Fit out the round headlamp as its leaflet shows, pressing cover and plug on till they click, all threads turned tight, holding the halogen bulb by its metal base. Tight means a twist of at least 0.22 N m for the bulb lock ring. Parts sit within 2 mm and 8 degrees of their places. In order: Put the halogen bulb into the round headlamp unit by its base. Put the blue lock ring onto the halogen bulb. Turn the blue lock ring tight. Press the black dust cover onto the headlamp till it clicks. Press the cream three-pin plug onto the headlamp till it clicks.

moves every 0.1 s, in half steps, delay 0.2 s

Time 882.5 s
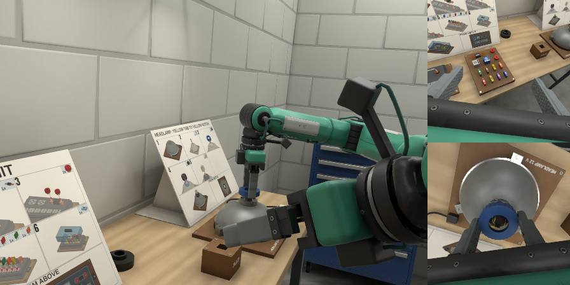C511 R532585507500600500512500401059e616542542 L518541348448550569582506557110e553586252

R504508499500528502500
R502502498500556500500
R502500500500582498500
R502500498500598500500
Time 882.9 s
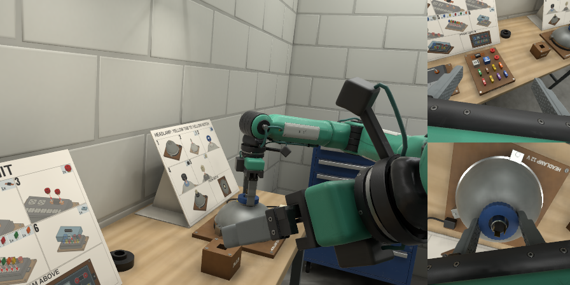C511 R532588507500600500498500400059e617542542 L518541348448550569582506557110e553586252

R502500498500606500500
R502500498500606500500
R502500498502608500500e496496501
R502500498502608500500
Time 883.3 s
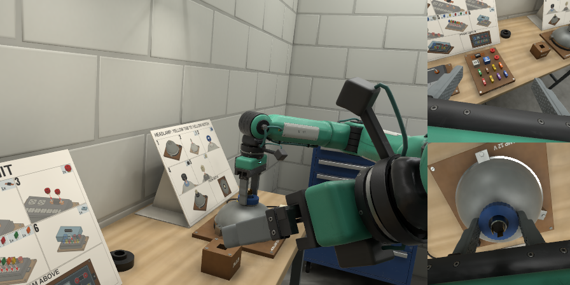C511 R532588507500600500432500426059e616543542 L518541348448550569582506557110e553586252

R502500498502608500500
R502500498502606500500
R502500498502606500500
R502500498502606500500
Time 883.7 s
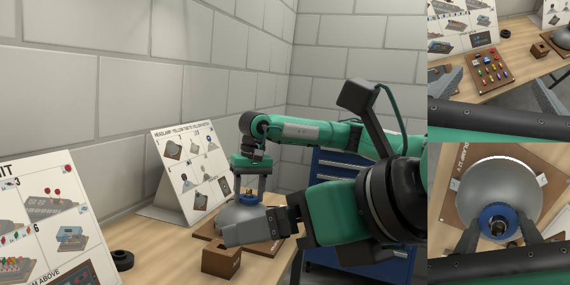C511 R532588507500600499400500497059e617542542 L518541348448550569582506557110e553586252

R502500498502606500500
R502500498502606500500e496496501
R500500498502606500500
R500500498502606500500
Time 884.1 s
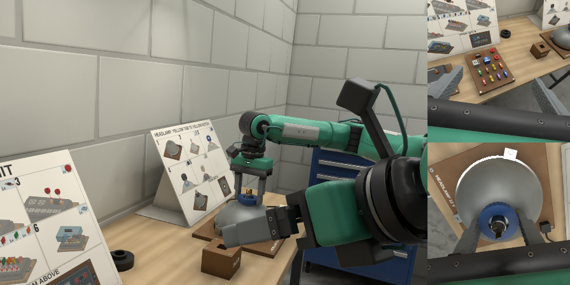C511 R532588507500600500428501569059e617542542 L518541348448550569582506557110e553586252

R500500498502606502500
R500500498502608502500
R500500498502608502500
R500500500502606502500
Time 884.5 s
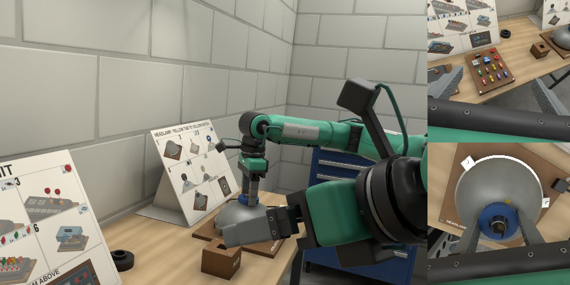C511 R532588507500600499499501600059e617543542 L518541348448550569582506557110e553586252

R500500500502606502500e496496501
R500500500504606499500
R500500500504606499500
R500500500504606499500
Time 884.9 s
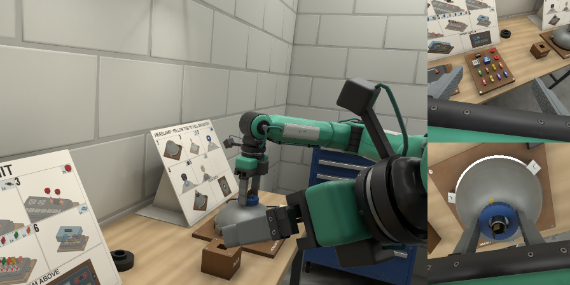C511 R532588507500600499564501577058e617542542 L518541348448550569582506557110e553586252

R500500500504606499500
R502500500502606500500
R502500500502606500500
R502500500502604498500e492496501
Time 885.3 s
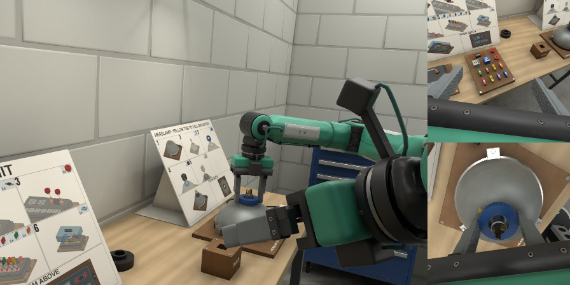C511 R532588507499600500600501499058e617543542 L518541348448550569582506557110e553586252

R502500500502588498500
R502500500502568500500
R502500500500538500500
hold
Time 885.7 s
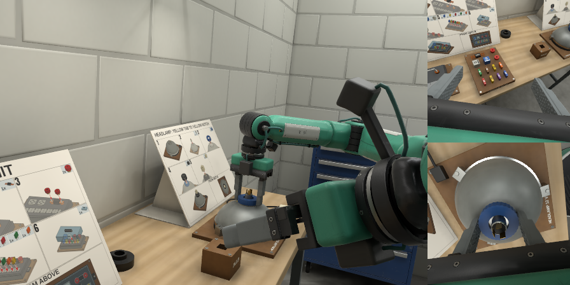C511 R532589507499600500576501435058e617542542 L518541348448550569582506557110e553586252

R502500500500502500500
hold
hold
R502500500500498500516
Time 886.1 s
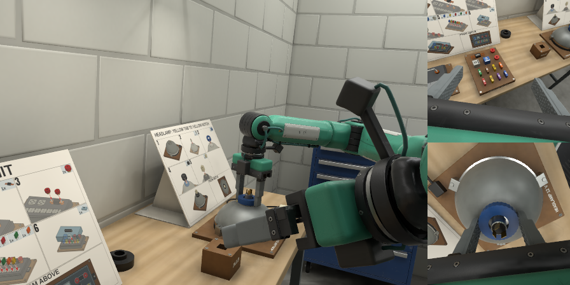C511 R532589507499600500568500426058e617542542 L518541348448550569582506557110e553586252

hold
hold
hold
R502496498500496500500
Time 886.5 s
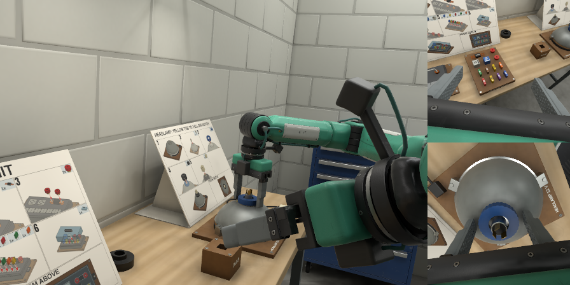C511 R532589507500600500568500427074e617542542 L518541348448550569582506557110e553586252

R502498498500472500500
R502498500500442500500
R502498500500416500500
R502498500500400500500
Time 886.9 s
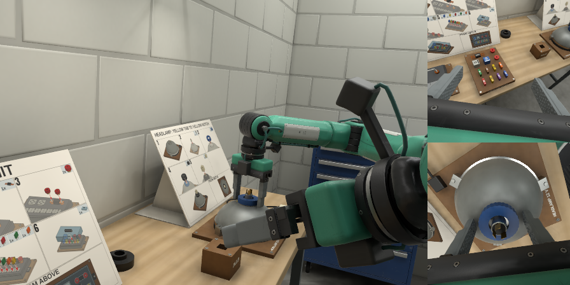C511 R532589507500600500582500443074e617542542 L518541348448550569582506557110e553586252

R502498498500392500500
R502498498500390500500e496496501
R502498498500390500500
R502496498500392500500
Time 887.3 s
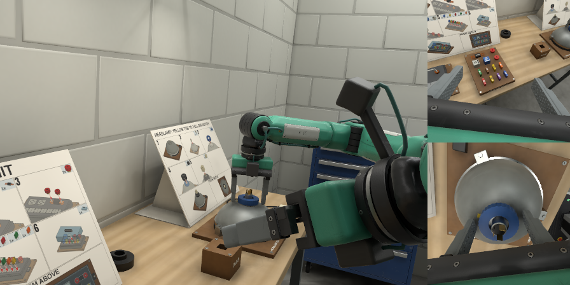C511 R532589507500600500600500507074e617543542 L518541348448550569582506557110e553586252

R502498500500390498500
R502498500500390498500
R502498498498390500500
R502498498498390500500
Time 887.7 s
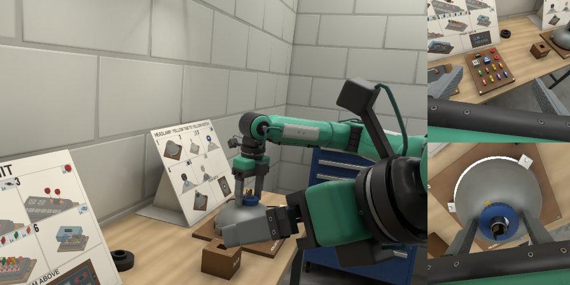C511 R532589507500600500554500584074e617543542 L518541348448550569582506557110e553586252

R502498500500392500500e496496501
R502498500500392500500
R502498498498390500500
R504500497498390500500
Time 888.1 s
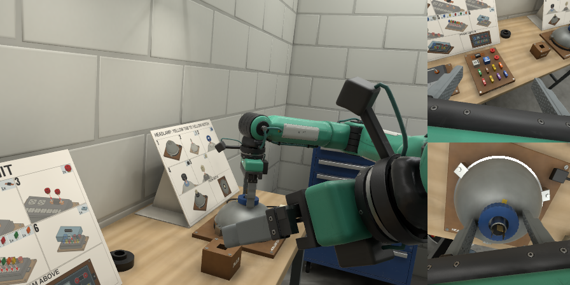C511 R532589507500600500476500597074e617542542 L518541348448550569582506557110e553586252

R502498500500390500500
R502496500500390500500
R502498498500390498500
R502498498500390498500e494496501
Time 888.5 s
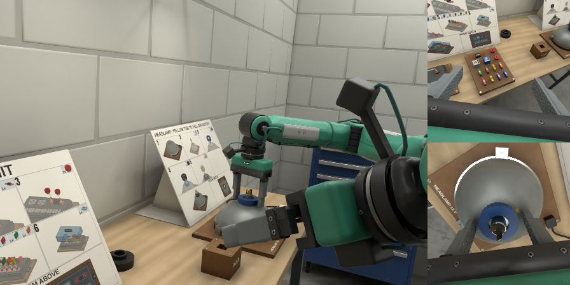C511 R532589507500600500412500548074e617543542 L518541348448550569582506557110e553586252

R502498500498390500500
R502498500498392500500
R502498500500392500500
R502498498500394500500
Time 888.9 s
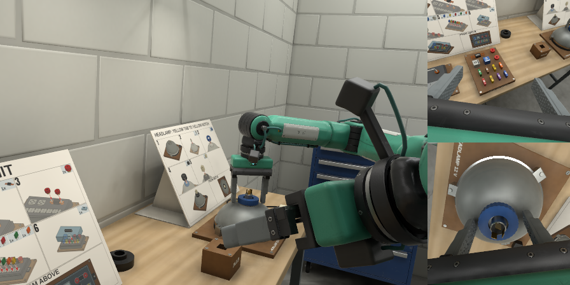C511 R532589507500600500405500469074e617543542 L518541348448550569582506557110e553586252

R502498498500408500500
R502498498500430500500
R502498500500462498500
R502498500500486498500
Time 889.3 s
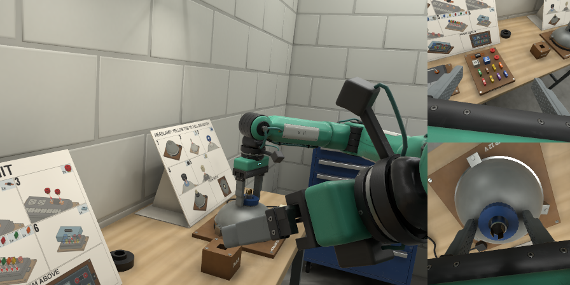C511 R532589507500600500445500417074e617543542 L518541348448550569582506557110e553586252

R502498500500498500500
hold
R504498497500502500479
R502498498
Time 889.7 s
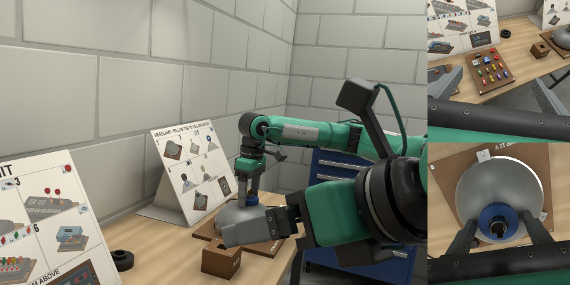C511 R532589507500600500450500413074e617543542 L518541348448550569582506557110e553586252

hold
hold
R502498500500504500500
R502498500500526502493
R502498500500554502504e496492501
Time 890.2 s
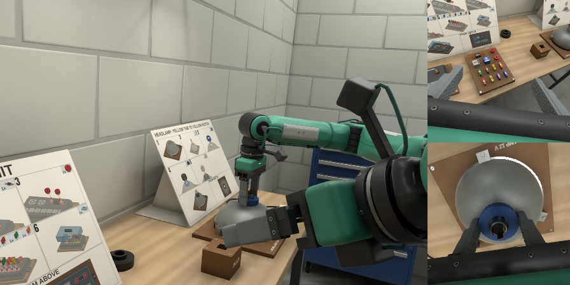C511 R532589507501600500450500414058e616543542 L518541348448550569582506557110e553586252

R502498500502578502500
R502498500502594502500
R502498500502602502500
R502498500502604502500
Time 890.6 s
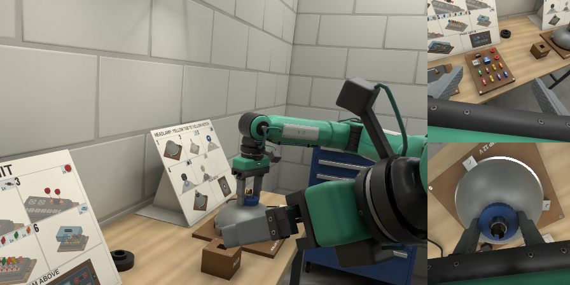C511 R532589507501600500417500444058e617542542 L518541348448550569582506557110e553586252

R502498500502604500500
R502498500502602500500
R502498500502602500500
R502498500502604500500
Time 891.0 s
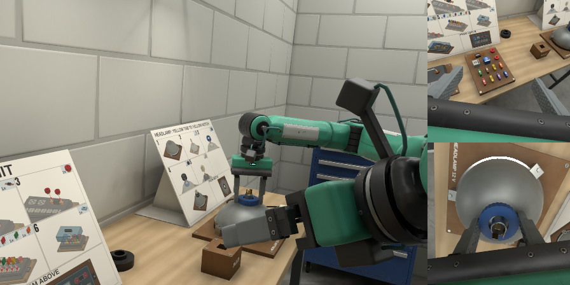C511 R532589507500600499402500518058e617543542 L518541348448550569582506557110e553586252

R502498500504604499500e494496501
R502498500504604499500
R502498500502604500500
R502498500502604500500
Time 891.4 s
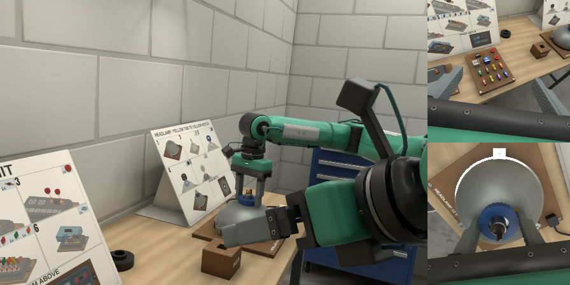C511 R532589507500600499442501582058e617542542 L518541348448550569582506557110e553586252

R502498500502602500500
R502498500502602500500
R502498500504604499500
R502498500504604499500e494496501
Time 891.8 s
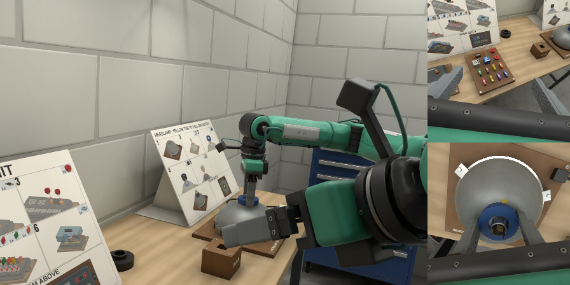C511 R532589507500600499506501600058e617543542 L518541348448550569582506557110e553586252

R502498500504600499500
R502498500504592497500
R502498500504574497500
R502498500504556497500
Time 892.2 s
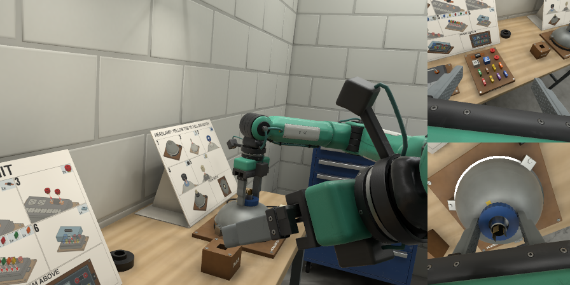C511 R532589507499600499579502561058e618543542 L518541348448550569582506557110e553586252

R502498500502540498500
R502498500502530498500
R502498498502520498500
hold
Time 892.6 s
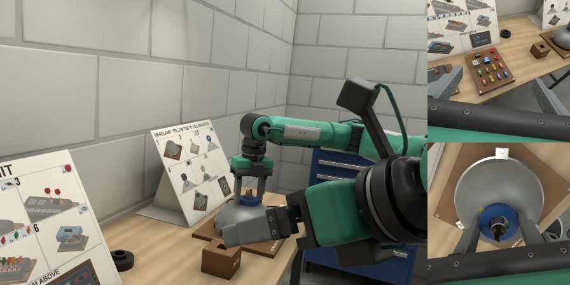C511 R532589507499600499596502529058e618543542 L518541348448550569582506557110e553586252

R502498498
hold
R502498498500506498528
hold
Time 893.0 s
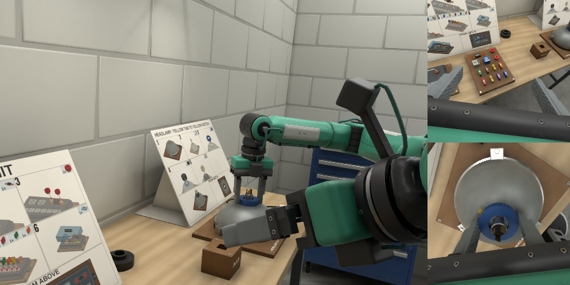C511 R532589507499600500597501525058e617543542 L518541348448550569582506557110e553586252

hold
hold
R502492500
R502468498
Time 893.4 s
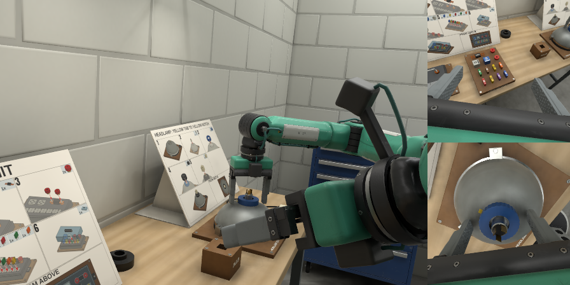C511 R532589507500600500597500522086e617543542 L518541348448550569582506557110e553586252

R497440494498496502500
R472424477497482507500e465486496
R445426455494464513500e442486492
R422452437493450519500e427494487
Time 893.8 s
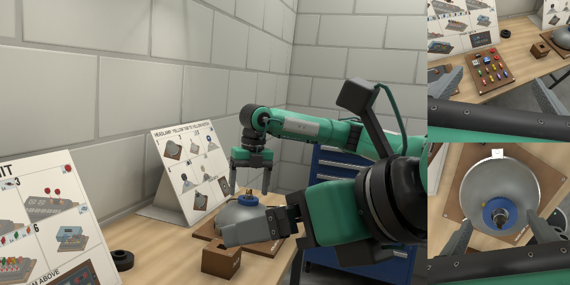C511 R530579505498600498596503528086e614541542 L518541348448550569582506557110e553586252

R410484429492440524500e428504484
R408506429495436527500e434508481
R413518430497436529500e440514480
R417526431499436531500e444518479
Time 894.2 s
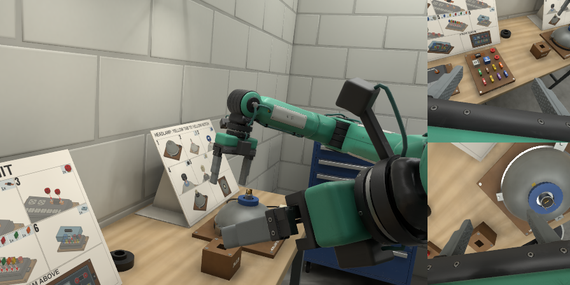C511 R511573491484598490574519564086e599541538 L518541348448550569582506557110e553586252

R417532433502438532500e450520480
R418536437504438536500
R420538439507440537500
R424538440509442539500
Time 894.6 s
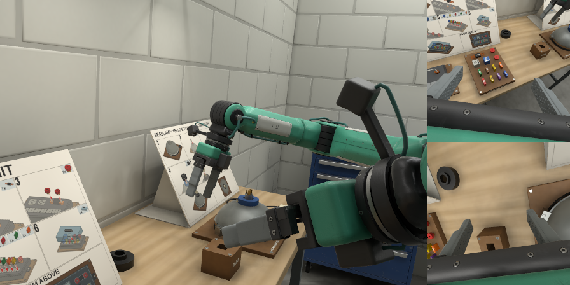C511 R492580477469593480531530590086e588545534 L518541348448550569582506557110e553586252

R426540440511442541500
R425542442514444542500
R427544444516446542500
R436542448517452540500
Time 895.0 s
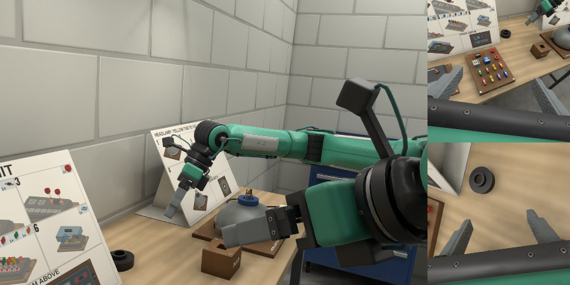C511 R475588465453584471482523596086e579552529 L518541347448550569582506557110e553586252

R446538457516460536500
R462528468513472528500
R476518480507482519500
R490508492504490510500
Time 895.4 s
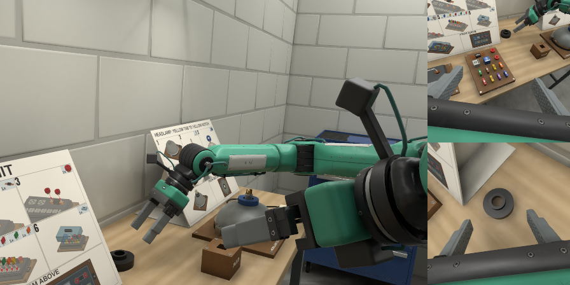C511 R462596456443575465451504587086e572558523 L518541347448550569582506557110e553586252

hold
hold
R502498500
hold
R495508497
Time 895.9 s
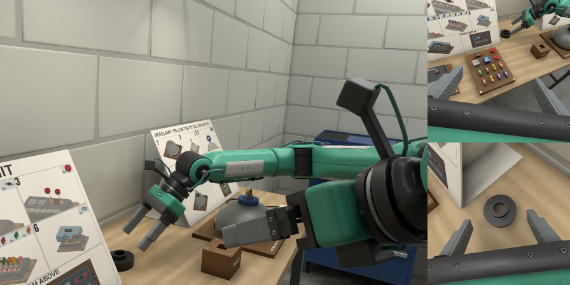C511 R461597455442573464447500585086e571560523 L518541347448550569582506557110e553586252

R484526491
R477540484
R476540482500502502500
R481534485e480514479
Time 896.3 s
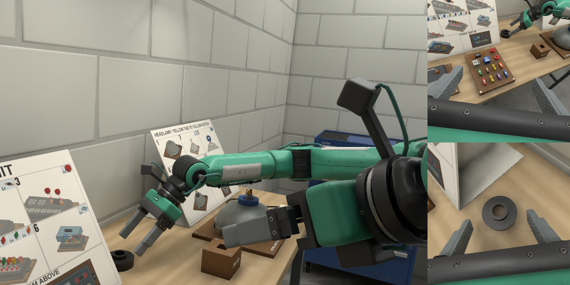C511 R457603453442573464447500585086e568562520 L518541347448550569582506557110e553586252

R486524490e485508484
R493514493e488506488
R498506498
hold
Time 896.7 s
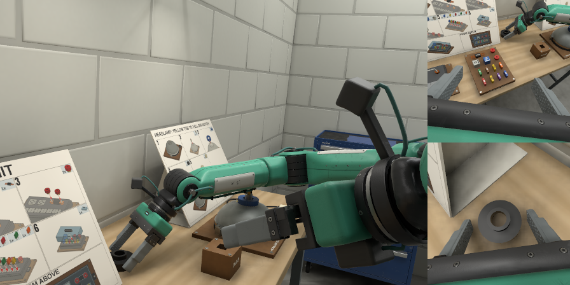C511 R454608450441572464448500585086e566564517 L518541347448550569582506557110e553586252

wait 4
R502498502
hold
hold
hold
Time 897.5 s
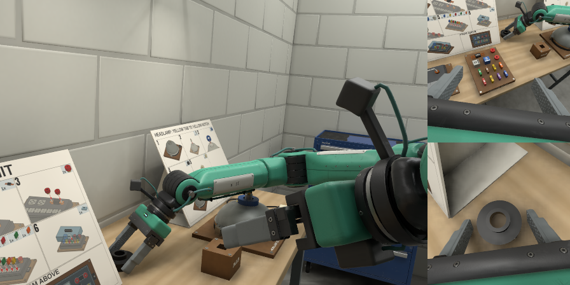C511 R453609451441572464448500585086e565564517 L518541347448550569582506557110e553586252

R502498500498500500472
hold
hold
hold
R504482501
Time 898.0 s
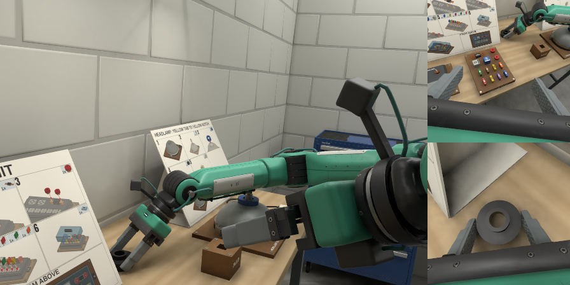C511 R453609451441572464448500585065e566564517 L518541347448550569582506557110e553586252

R507452503
R519424515502502500490
R540412532502506500500
R563412544500510500500
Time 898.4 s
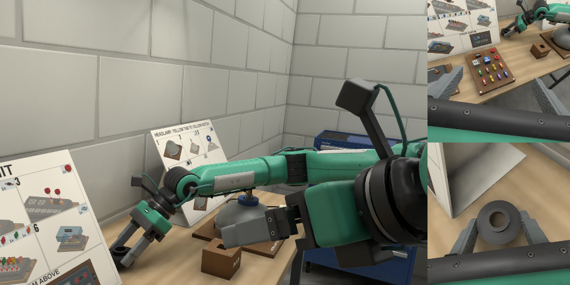C511 R454602451441572464448500586065e567561519 L518541347448550569582506557110e553586252

R577424555498512500500
R584440562500512500500
R591452565500512498500
R593460567500512498500e596468548
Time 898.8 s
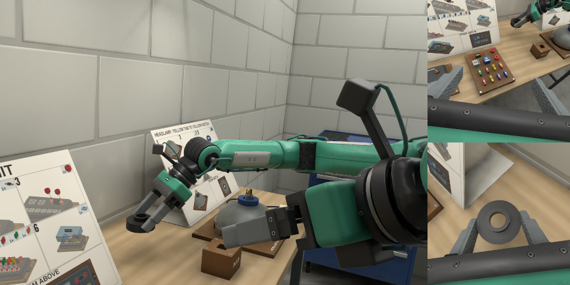C511 R468585461438572469455500589065e581553530 L518541347448550569582506557110e553586252

R595464568500512500500
R598470570500514500500
R600478570500514498500
R598480570500514498500
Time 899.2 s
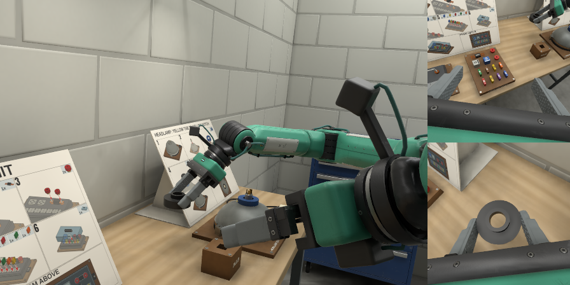C511 R488577475435572475464500593065e604547539 L518541348448550569582506557110e553586252

R598484572500514500500
R600488572500512500500
R602490571500512498500
R595492567500514498500
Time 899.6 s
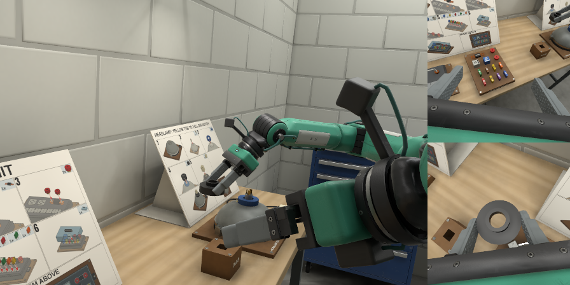C511 R510573491433572482474500596065e632541543 L518541348448550569582506557110e553586252

R586496560500512500500e610476481
R568500549500510500500
R547498534
R527500517500504500500
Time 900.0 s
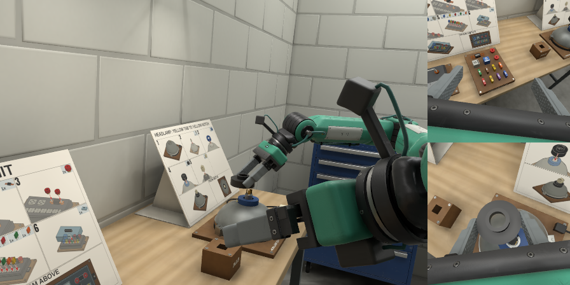C511 R529573504432572488483500598065e656535538 L518541348448550569582506557110e553586252

R511500506500502500500
R504498499
hold
hold
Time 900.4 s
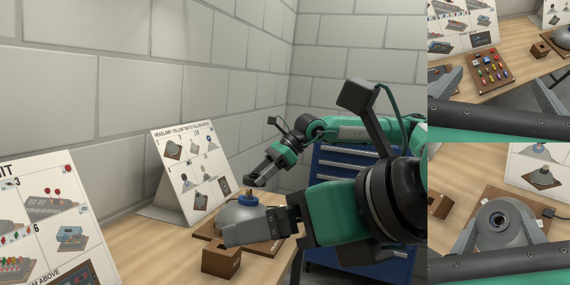C511 R534573508432572490485500599065e661534537 L518541348448550569582506557110e553586252

hold
hold
R502498498
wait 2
R491518494
R480538489
R484546493
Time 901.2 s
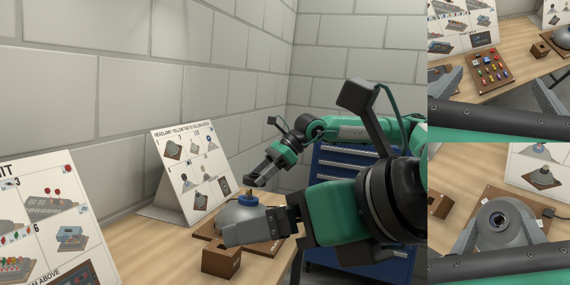C511 R533574507432572489485500599065e660534537 L518541348448550569582506557110e553586252

R495544497
R504536499
R504528499
R504524497
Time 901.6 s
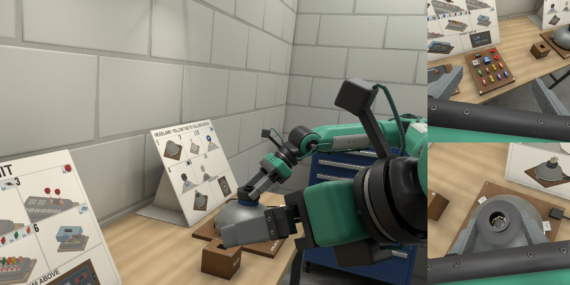C511 R531584507432572490485500599065e657534538 L518541348448550569582506557110e553586252

R502520498
R502520498
R504526497
R504534497
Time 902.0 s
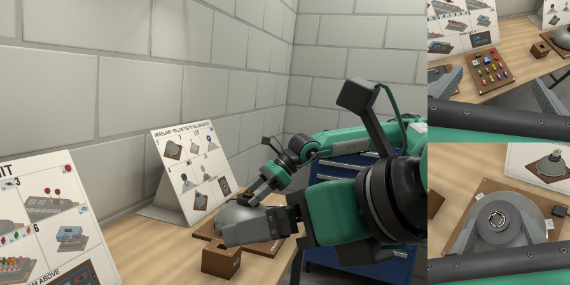C511 R531587507431571490485500599065e656534538 L518541348448550569582506557110e553586252

R503540495
hold
hold
R504526497
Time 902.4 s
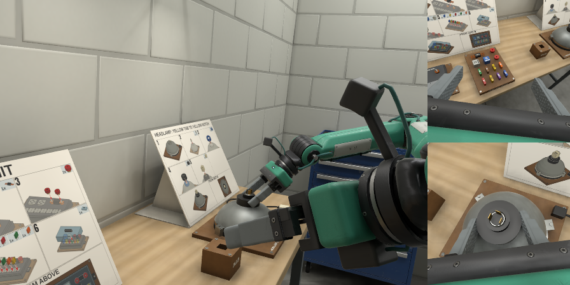C511 R531587507428569490485499599065e657534538 L518541347448550569582506557110e553587252

R504514497
R503504495
R503496495
R503494495
